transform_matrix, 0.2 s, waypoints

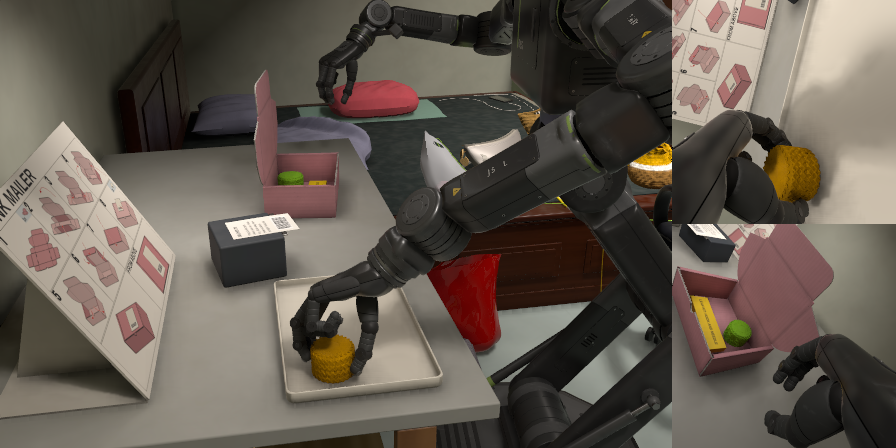R 424 -384 973, 14 11 -98, 75 64 18, 29, tips 15 25 124, 24 69 125, 7 68 125, -10 40 66, -21 39 59. L 403 481 829, 20 35 -91, -91 42 -4, 53, tips 15 -12 124, 24 -81 125, 7 -79 125, -10 -40 66, -21 -39 59. Base. Camera 354 1215 1333, 5 -92 -40, -100 -4 -3
right matrix: -0.648 0.750 0.136 0.424 0.762 0.637 0.115 -0.384 0.000 0.178 -0.984 0.973; gripper: 0.029; thumb: 0.015 0.025 0.124; index: 0.024 0.069 0.125; middle: 0.007 0.068 0.125; ring: -0.010 0.040 0.066; little: -0.021 0.039 0.059
left matrix: -0.373 -0.906 0.202 0.403 -0.834 0.423 0.354 0.481 -0.406 -0.036 -0.913 0.829; gripper: 0.053; thumb: 0.015 -0.012 0.124; index: 0.024 -0.081 0.125; middle: 0.007 -0.079 0.125; ring: -0.010 -0.040 0.066; little: -0.021 -0.039 0.059
base: 0.000 0.000 0.000

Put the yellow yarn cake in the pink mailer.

right matrix: -0.648 0.750 0.135 0.424 0.762 0.637 0.115 -0.384 0.000 0.178 -0.984 0.973; gripper: 0.028; index: 0.024 0.069 0.126; middle: 0.007 0.068 0.126
left gripper: 0.036; thumb: 0.016 -0.017 0.124; index: 0.024 -0.077 0.125; middle: 0.006 -0.076 0.125; ring: -0.010 -0.040 0.061; little: -0.020 -0.039 0.055
